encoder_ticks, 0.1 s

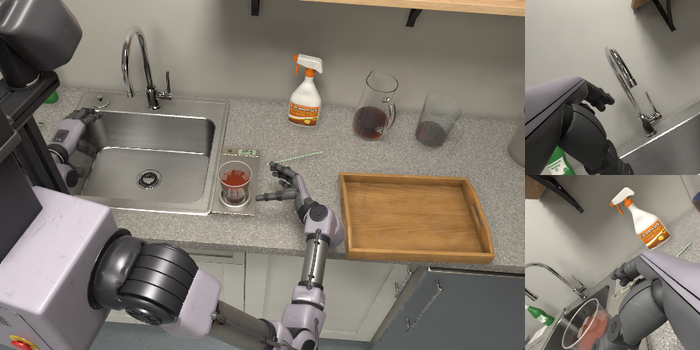R joints 5 40 98 109 -48 16, 527 -267 143, 5 98 -17, 100 -5 0, 96, tips 15 -12 123, 26 105 124, 5 106 125, -16 106 122, -40 102 103. L joints -8 -10 128 -4 -39 0, 514 244 167, 71 -5 -70, -70 -13 -70, 96, tips 15 12 123, 26 -105 124, 5 -106 125, -16 -106 122, -40 -102 103. Torso joints 535. Base. Camera -219 -440 1083, 62 16 -77, 29 -96 4
2102,2498,3159,3293,1498,2229,96,15,-12,123,26,105,124,5,106,125,-16,106,122,-40,102,103,1962,1934,3509,2006,1608,2052,96,15,12,123,26,-105,124,5,-106,125,-16,-106,122,-40,-102,103,535,0,0,2048

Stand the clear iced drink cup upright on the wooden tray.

2101,2507,3175,3290,1505,2247,96,15,-12,123,26,105,124,5,106,125,-16,106,122,-40,102,103,1970,1931,3521,2005,1588,2048,96,15,12,123,26,-105,124,5,-106,125,-16,-106,122,-40,-102,103,517,0,0,2048
